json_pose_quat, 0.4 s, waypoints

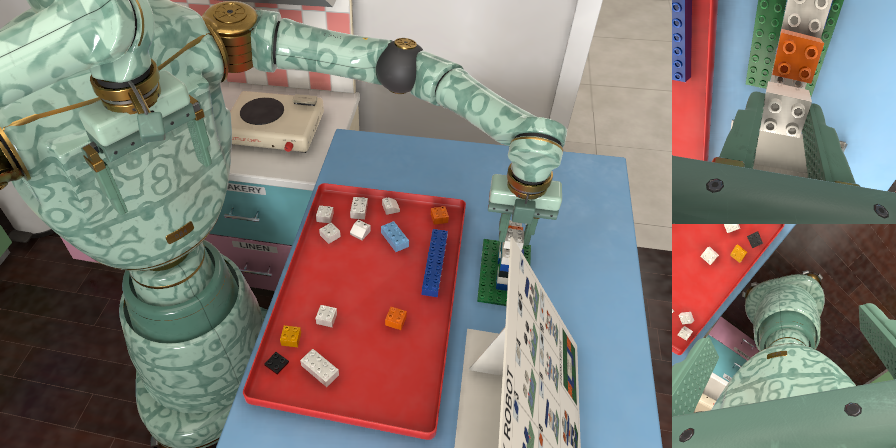R 404 -78 473, 0 0 -100, 0 -100 0, 110. L 621 417 150, -1 -1 -100, 82 57 -1, 30. Base. Camera 978 -265 964, -54 43 -73, 67 74 -6
{"right": {"position": [0.404, -0.078, 0.473], "rotation": [0.000, 1.000, 0.000, 0.001], "gripper": 0.110}, "left": {"position": [0.621, 0.417, 0.150], "rotation": [0.002, -0.464, -0.886, 0.004], "gripper": 0.030}, "base": [0.000, 0.000, 0.000]}

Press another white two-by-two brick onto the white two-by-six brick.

{"right": {"position": [0.404, -0.079, 0.473], "rotation": [0.000, 1.000, 0.001, -0.001]}, "left": {"position": [0.622, 0.417, 0.144], "rotation": [0.001, -0.465, -0.885, 0.001], "gripper": 0.000}}
